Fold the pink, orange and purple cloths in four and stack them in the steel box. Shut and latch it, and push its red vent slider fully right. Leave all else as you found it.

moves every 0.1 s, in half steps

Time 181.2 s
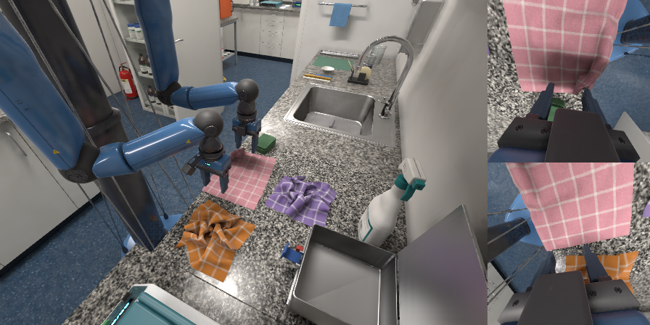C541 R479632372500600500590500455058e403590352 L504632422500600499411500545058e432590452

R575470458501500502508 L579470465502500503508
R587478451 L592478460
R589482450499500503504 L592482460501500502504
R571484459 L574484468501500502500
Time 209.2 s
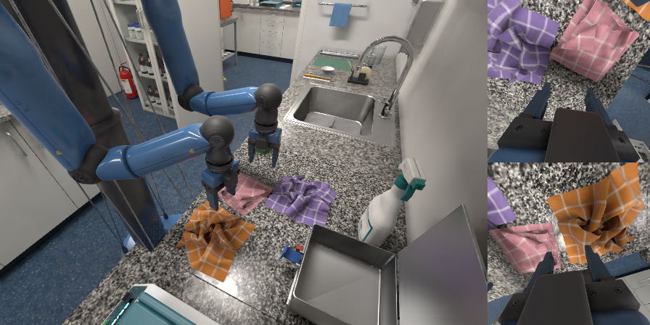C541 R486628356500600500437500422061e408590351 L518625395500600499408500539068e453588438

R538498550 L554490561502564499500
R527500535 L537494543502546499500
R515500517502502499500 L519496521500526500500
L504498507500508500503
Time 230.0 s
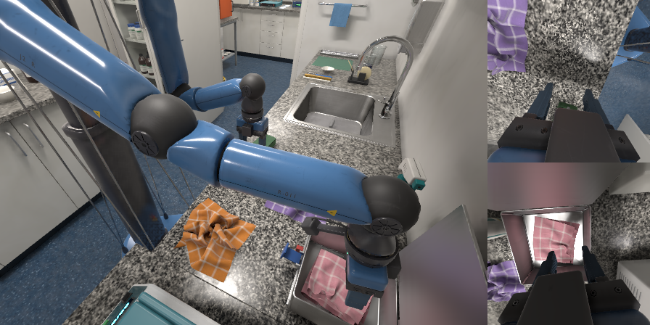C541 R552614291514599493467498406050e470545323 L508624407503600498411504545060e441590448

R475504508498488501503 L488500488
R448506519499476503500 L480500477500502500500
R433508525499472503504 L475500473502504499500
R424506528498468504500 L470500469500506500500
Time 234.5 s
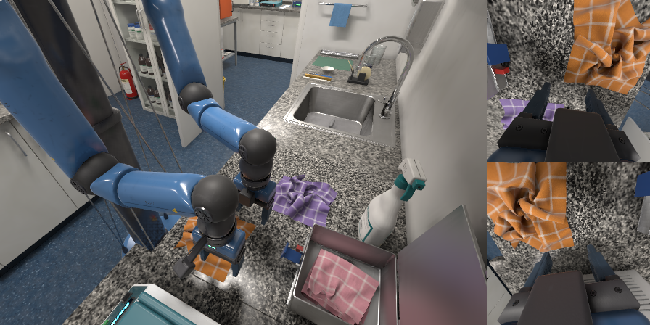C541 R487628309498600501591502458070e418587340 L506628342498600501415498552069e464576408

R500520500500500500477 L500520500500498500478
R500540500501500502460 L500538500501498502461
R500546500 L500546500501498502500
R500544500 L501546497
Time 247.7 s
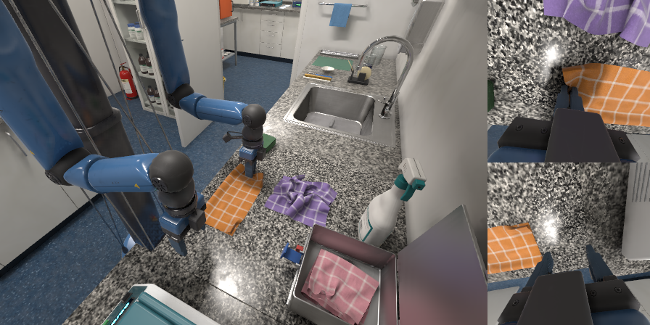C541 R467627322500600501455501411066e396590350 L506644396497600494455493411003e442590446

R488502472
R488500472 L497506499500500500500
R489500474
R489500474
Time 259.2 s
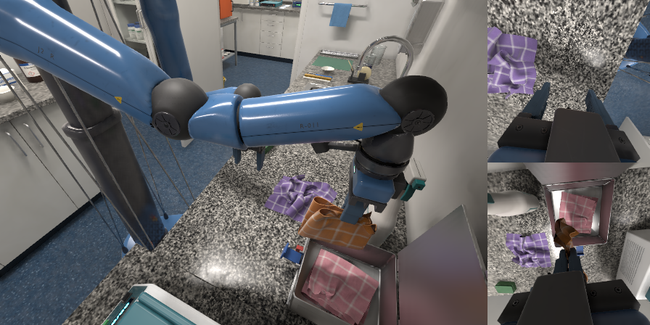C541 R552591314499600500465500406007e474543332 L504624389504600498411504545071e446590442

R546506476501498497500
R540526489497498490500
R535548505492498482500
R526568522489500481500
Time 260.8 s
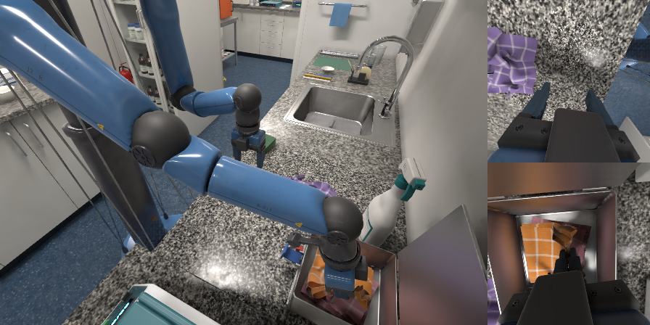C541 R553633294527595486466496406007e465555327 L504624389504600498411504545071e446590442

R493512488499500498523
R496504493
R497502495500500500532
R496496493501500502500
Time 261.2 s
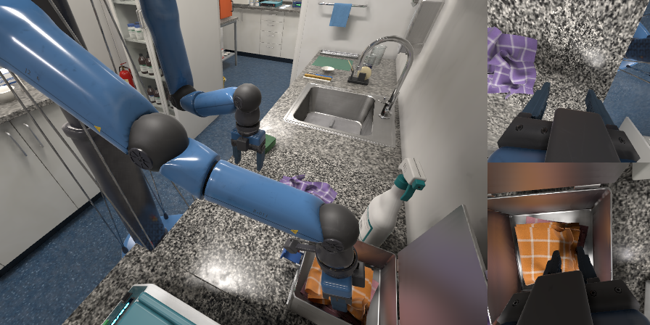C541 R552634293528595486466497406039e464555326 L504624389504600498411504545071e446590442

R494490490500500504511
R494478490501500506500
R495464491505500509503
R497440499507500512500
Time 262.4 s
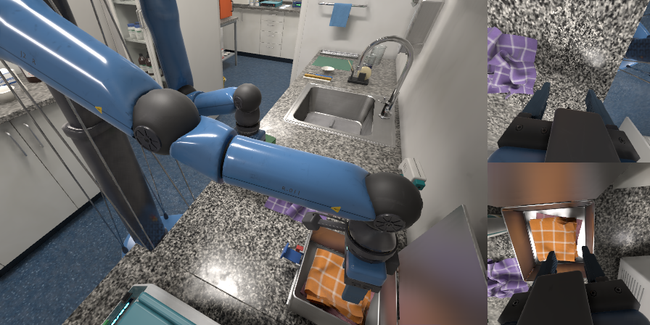C541 R551614293511599495468498405050e471543323 L505624389504600498411504545071e446590442

R468496560498462504507 L531500505501498502500
R456498576498454504500 L536498507501496502500
R453496583498450504511 L538498506500496500500
R450498585499446505500 L541500506500496500500
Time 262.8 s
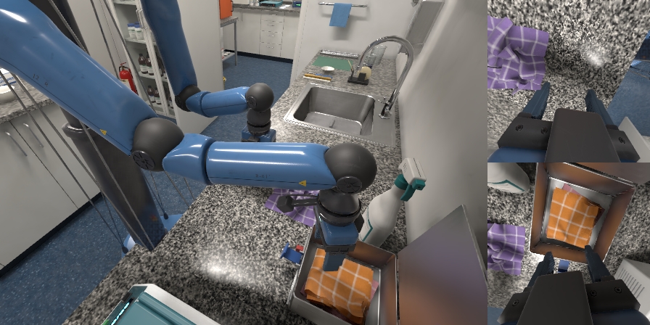C541 R542613310510599496503496400061e461561332 L513624390503600499410503543071e451589439

R452498584499446505504 L542498505500496500500
R453500585499446505500 L541498504500496500500
R453502585499446505500 L540500505500496500500
R457510585499448505500 L541500506
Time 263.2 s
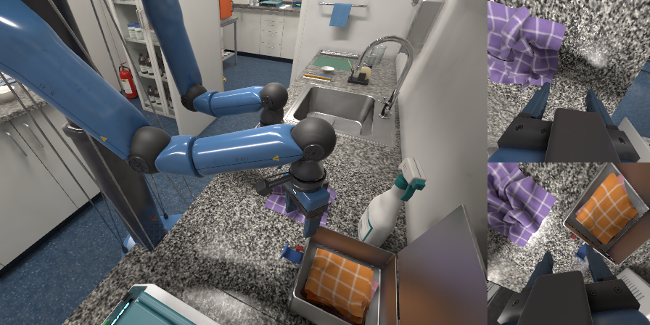C541 R532613329507600498543495410065e452571341 L522624391502600499408503540071e457587436

R465520587499452505503 L541502506
R470526587499454505500 L540502505
R471530586499456505500 L540502505
R471534586498456504500 L540502505
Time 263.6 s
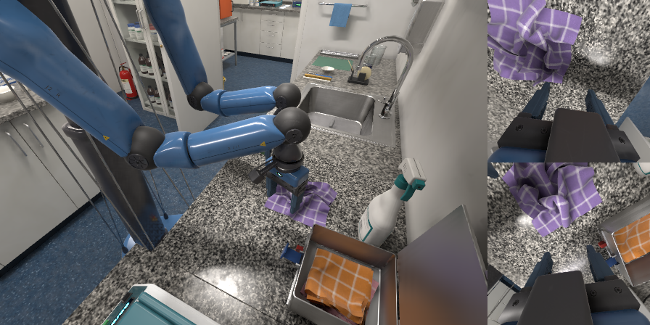C541 R525619348504600498571496430068e445576349 L531625392502600499408503540071e463585434

R474532587499456503500 L540502505
R477526576499462503500 L533502504
R482520557499470503503 L525500504
R489512532501482502500 L515500503
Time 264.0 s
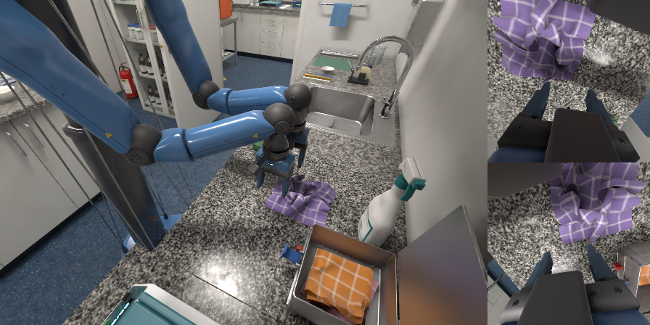C541 R521625363503600498587497451068e441578355 L538625393502600499408503540071e468583432

R495506512
hold
hold
hold
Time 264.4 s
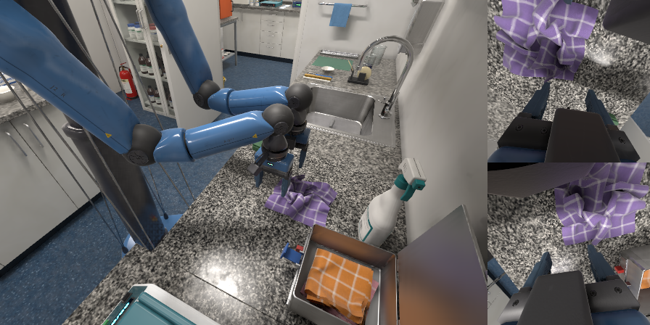C541 R521625363502600499588497452071e441579355 L538625393503600499408503540071e469583432

R500498500
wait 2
R500504500500500500476 L500504500500500500477
R498524497 L498524501500498500500
R494546494499500498460 L498546501500498500460
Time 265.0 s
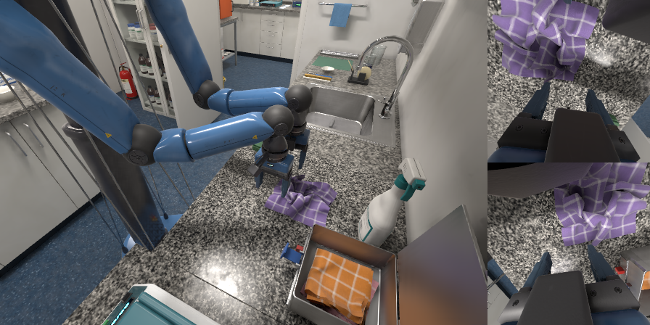C541 R521628363502600499588497452071e440579355 L538628393503600499408503540071e468583432

R493556495499500498460 L499556503499498498500
R495556496499500498468 L501554502499498498500
R499550498 L498550501
R498542501500500500500 L498544501
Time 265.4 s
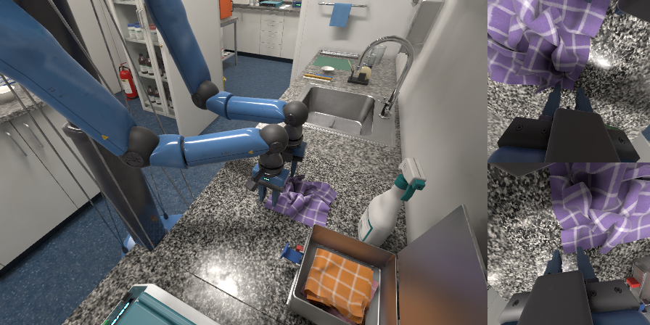C541 R520640362503600498588496452031e438580355 L538640394503600499408503538031e467584433

R498530501 L500532500
R500518500 L500518500
R500508500 L500506500
hold
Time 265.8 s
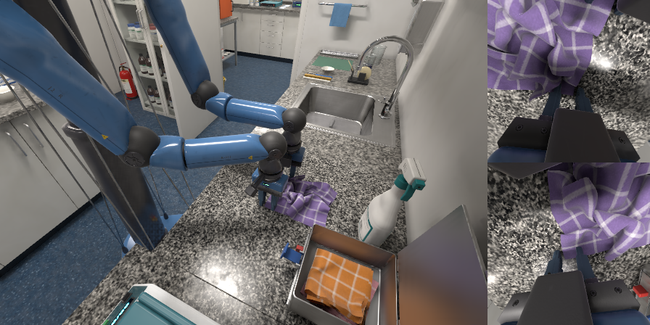C541 R520644362504600498588496452029e439580355 L538644394504600498408504538030e467584433

hold
hold
hold
R500504500501500502497 L500506500501500502496
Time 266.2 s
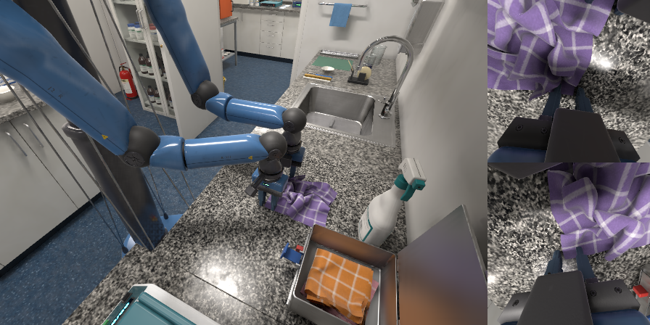C541 R520644362503600498588496452030e439580355 L538644394503600498408504538030e467584433

R502504499502500503488 L502506499501500502487
R503504498 L503506498501500502500
R505504497501500502480 L505506497501500502479
R504506495 L505506497
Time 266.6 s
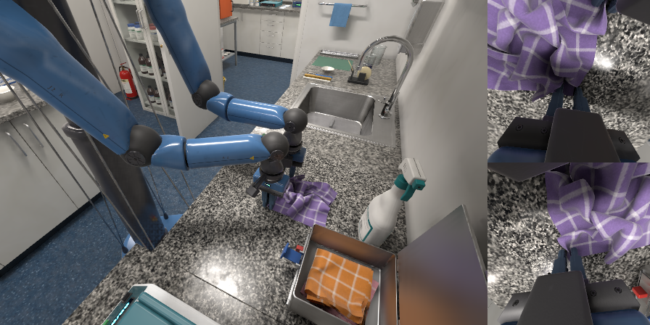C541 R520644362502600499588498452009e440579355 L539644393503600499408503538015e468583433

R504506495499500503495 L503506498501500502492
R504506495 L504506500
R504506495 L504506500501500502495
R504506495500500500500
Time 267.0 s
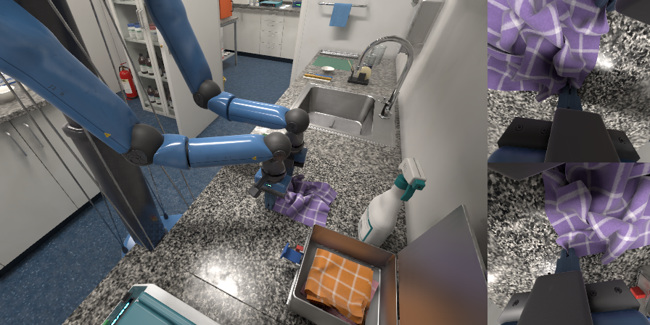C541 R521644362502600499588498452003e442578355 L540644393503600499408503538002e469582432

L503506498
hold
hold
hold
R502502499 L501502502
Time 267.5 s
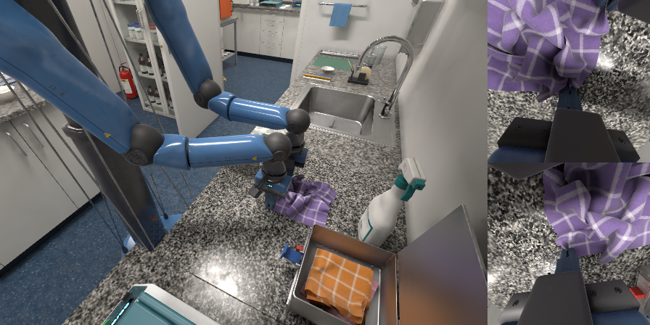C541 R522644361502600499588498452003e441578354 L540644393502600499408502538002e469582432

R502486499 L501488502500500500500
R502470499 L502472499
R499464498 L500464500
R497468499499500498500 L498466501
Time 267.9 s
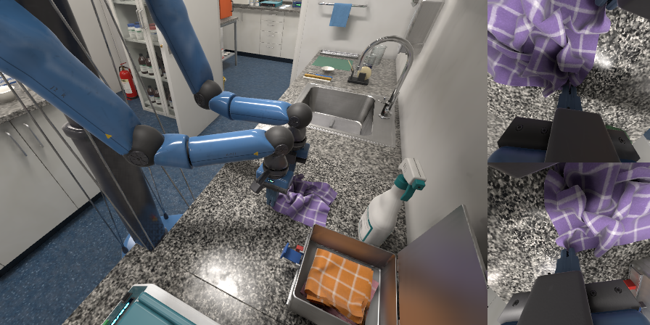C541 R522638361502600499588498452003e441578354 L541638393502600499408502538002e469583432

R498482501 L498480501
R498494501
hold
hold
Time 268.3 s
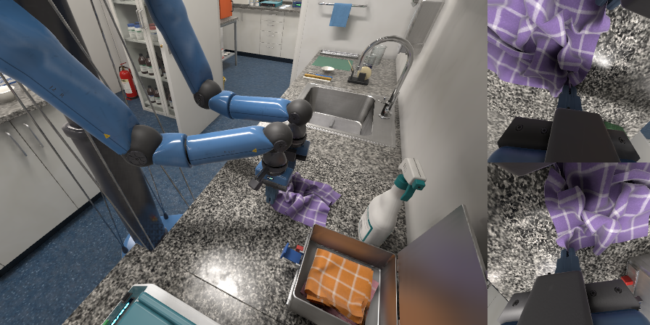C541 R522636361502600498588497452003e441579354 L540637393502600499408502538002e469582432

hold
hold
R491460480501500502500 L497460499500502500500
R484420461500500500500 L497420499500506500500
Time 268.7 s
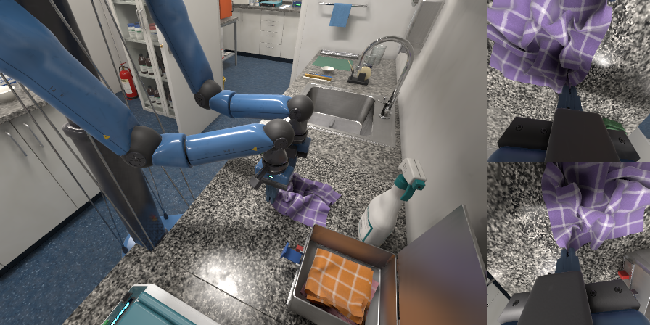C541 R521630358502600499588498452003e440579354 L540631393503600499408503540002e469582432

R480406454496498493500 L499404498496508493500
R479406452492498486500 L499406498492508486500
R480406454492500482500 L500408500492506482500
R480406454491500480500 L497408499491506480500
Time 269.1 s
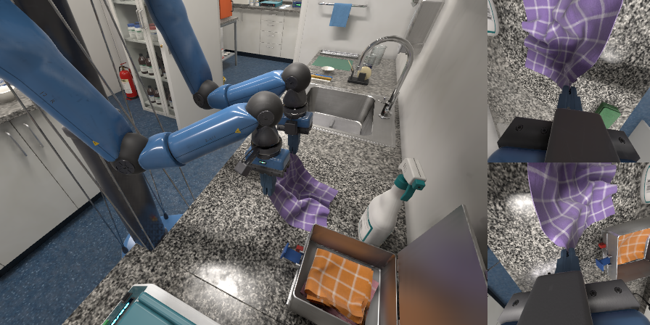C541 R516610348514599494587485453003e435582351 L540610392514599493411515544002e468583432

R478408458486498476500 L493410495488504475500
R475410461482498469500 L488410491486502469500
R473412465482498469500 L481412488485500467500
R473412465483498471500 L478412485485500470500
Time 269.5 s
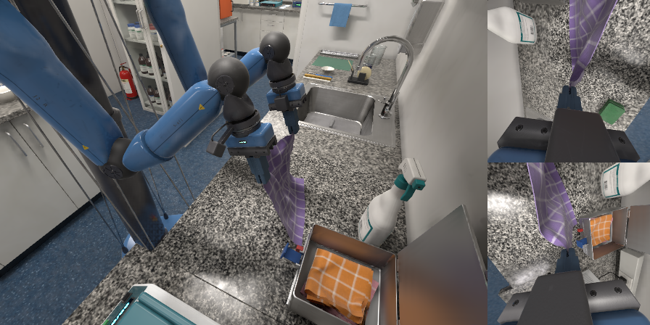C541 R511590340535592482582461458003e428585350 L537590390535592483418539542002e463585434

R473412465486498471500 L477414484484498472500
R476416467487500473500 L481418483485498474500
R488432472488500479500 L493434483490500478500
R501454478490500487500 L503454485494500485500
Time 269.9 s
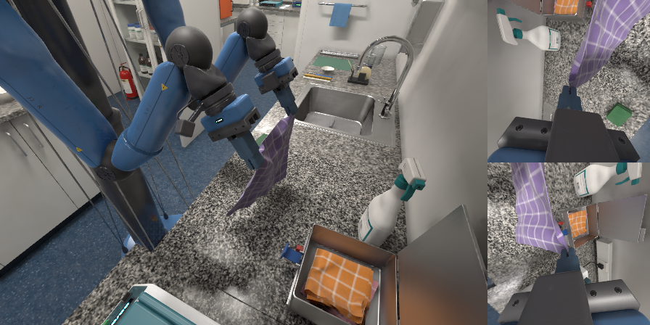C541 R507574333551582474573443463003e425586350 L534574387551582475427557537002e461585433

R510476485496500493500 L512476488496500493500
R509496492499500498500 L510496494
R493518504502500503500 L493520504502500503500
R470538515502500508500 L470538515505500509500
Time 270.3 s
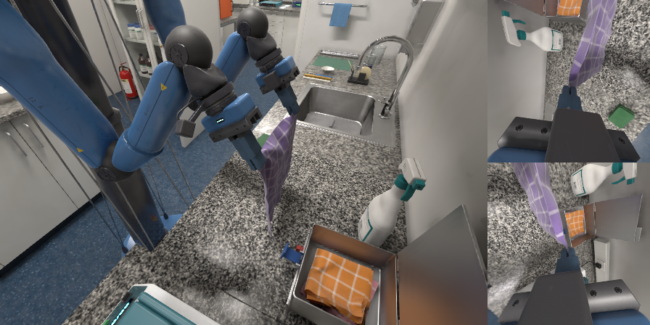C541 R507575333551582474574443463003e425586349 L534575386551582475426557537002e461585433

R451546524503500510500 L451546524503500510500
R443548529506500510500 L442548527503500510500
R437548532506500510500 L436548530505500509500
R435548531505500509500 L436548533506500510500
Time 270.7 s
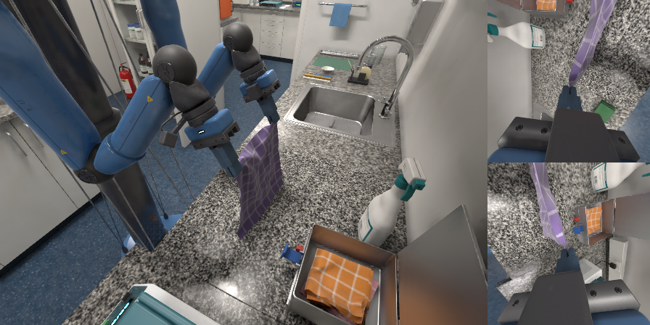C541 R494586339544587477578450461003e412589350 L521586393545586478423550539002e450589440

R435554531506500510500 L436554533505500513500
R436558533506500515500 L435558531506500515500
R436562533509500520500 L435562531510500517500
R436564533510500522500 L436564533510500522500
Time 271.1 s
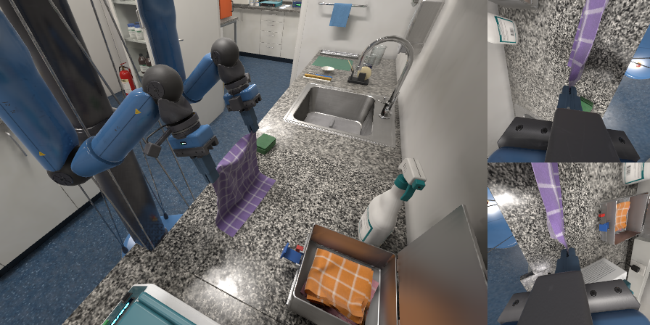C541 R480599346534593483583462459003e397590350 L507599400534592483417538541002e437590450

R436564530511500523500 L437566532511500523500
R436564530513500522500 L437564532511500523500
R437566532514500524500 L437564532512500525500
R437566532512500525500 L435564531512500525500
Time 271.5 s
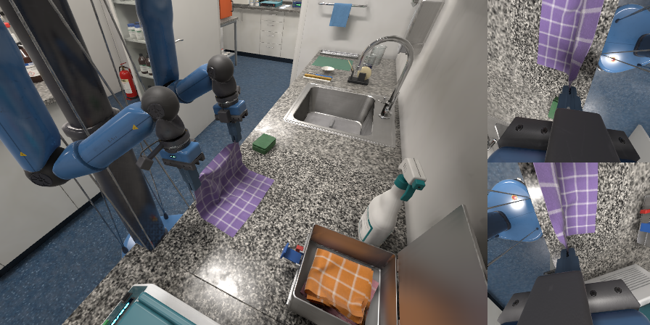C541 R466613353517598492588481456003e385590349 L493613407517598491412519544002e428590457

R436564530510500522500 L435564531510500522500
R435562531508500518500 L437564532508500518500
R436558533509500516500 L437560532507500517500
R441552530509500516500 L441552530509500516500
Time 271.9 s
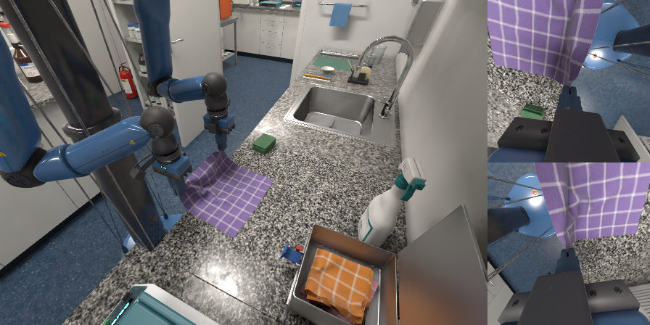C541 R452627360503600498589497455003e375588346 L479627414503600498411503544002e419588465

R466534517 L463534517
R497512502 L496512500
R532488484 L534488483
R561472469 L562472471
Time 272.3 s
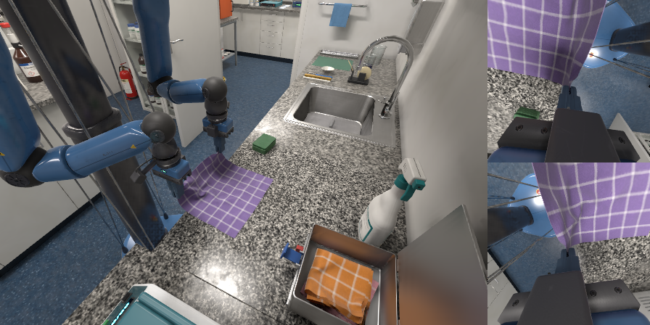C541 R453628359501600500589499455003e375588346 L480628413501600500411501545002e419588465

R576476463 L574476464
R576488463499498498500 L576488463499500498500
R576504463 L576504463499500498500
R572514465501500502500 L572514465501500502500
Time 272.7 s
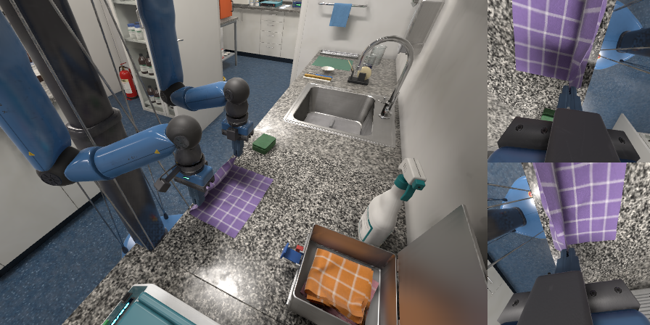C541 R470627351501600500590499456003e391590350 L497627405501600500411501545002e433590453

R557514471 L557514471
R541512479 L542512480
R522506490 L522506490
hold
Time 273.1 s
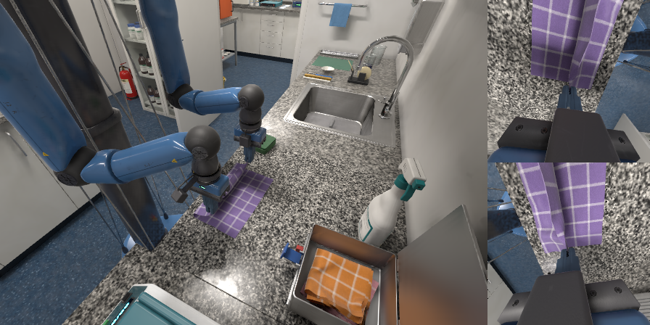C541 R478629347500600500590500456003e400590350 L505629401500600500410500545002e442590446

hold
hold
hold
hold
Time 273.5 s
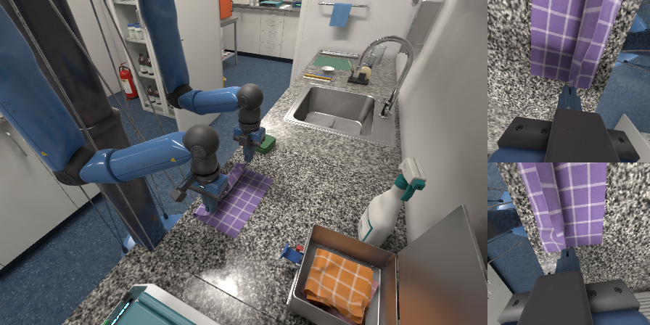C541 R478629347500600500590500456003e400590350 L505629401500600500411500545002e442590446

hold
L502502499
hold
hold
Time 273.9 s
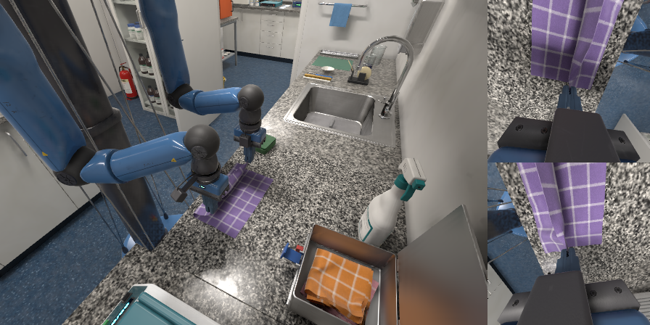C541 R478629347500600500590500456003e400590350 L505629401500600500411500545002e442590446

hold
R520514486500502500500 L524514486500502500500
R542530473500504500500 L550528471500504500500
R552536470500506500500 L561534465500504500500
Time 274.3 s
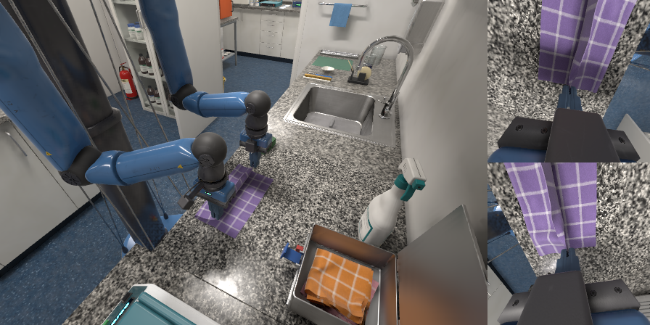C541 R483633344500600500589500454003e404590350 L511633397500600500411500546002e446590443

R550536471 L559536466500504500500
R537534476500502500500 L545534474
R523532484500502500510 L529532483499502498511
R514522492 L516522491
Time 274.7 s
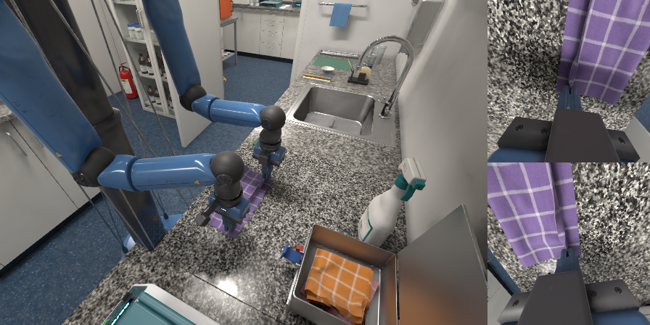C541 R491641339499600500588501452003e412589348 L521641392500600500412500548002e455588437

R507512496499500498518 L509512495499500498518
R507504496 L507504496
R509502495500500500509 L507502496500500500509
R512500493 L512500493
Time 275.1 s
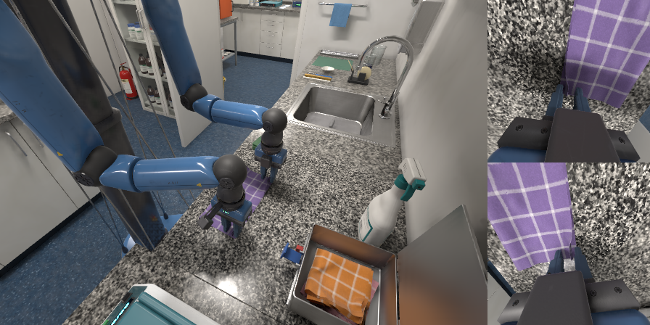C541 R493642338500600500588500452024e413589348 L522642391500600500412500548024e456587436

R516500491 L517500493
R523498489 L522498490
R529492486500502500510 L526492485500500500510
R522478487500504500500 L522478487500498500500
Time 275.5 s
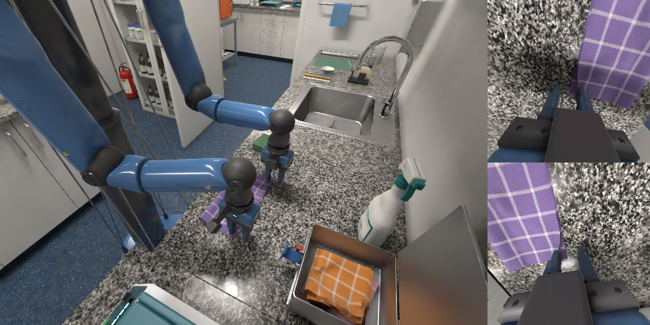C541 R498641335500600500587500451034e418588347 L527641388500600500412500548034e461586433

R512464493499510498509 L512466493500490500509
R494464501499534498500 L495462503500466500500
R477468511500560500507 L478468513500440500507
R465474516501580502500 L467474519500420500500
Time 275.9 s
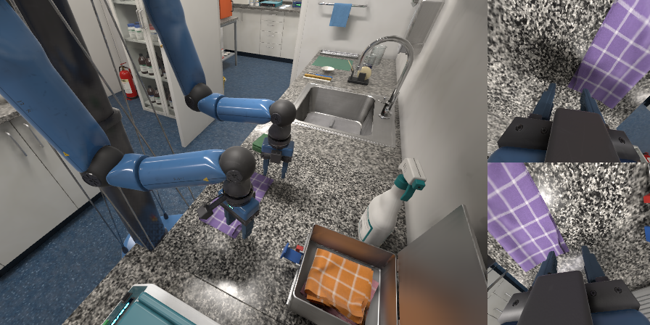C541 R496633336500600500567500425050e418588347 L526634389500600500401500517050e461586434

R460478519500590500508 L462478522500410500508
R460482519500594500500 L462482522500406500500
R462482518501594502508 L464482521500404500508
R462482518501594502500 L464482521500404500500
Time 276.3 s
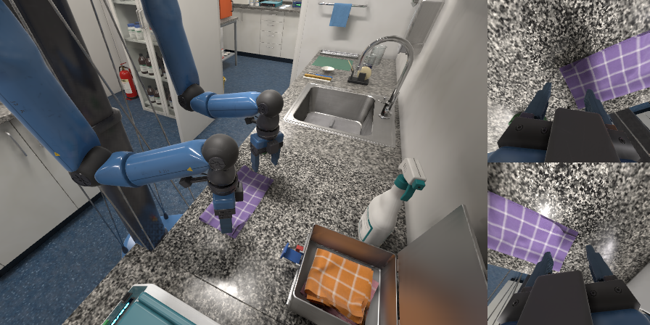C541 R487629340500600500502500400066e411589348 L517629394501600500415501447066e454588438

R463484517500592500504 L465484520500408500504
R469486514500576500500 L471486517501426502500
R477490511501554502500 L478490513501448502500
R490494506501528502500 L490494506500472500500
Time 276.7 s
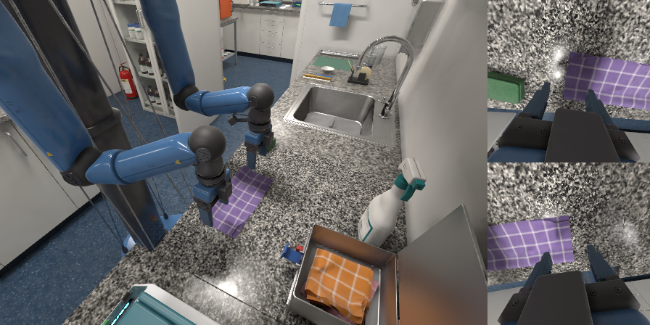C541 R481626343500600500453500412070e405590349 L511627397500600500450501413070e449589441

hold
hold
R500500500500500500500 L500500500
hold
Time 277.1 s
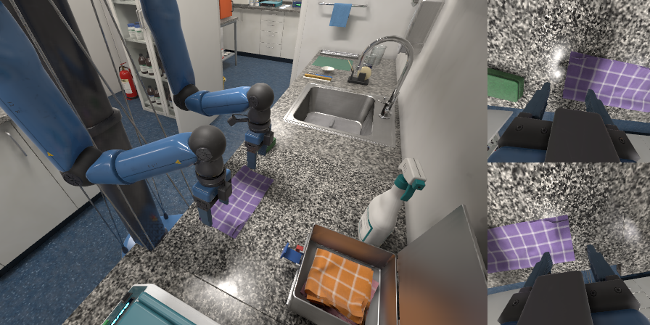C541 R481626343500600500452500412070e405590349 L512627397500600500452501413070e448589442

R496500493 L500510500498500501482
R490500483 L502528499495500503500
R486500476 L503542498493502504464
R486500476 L506546499493502504500
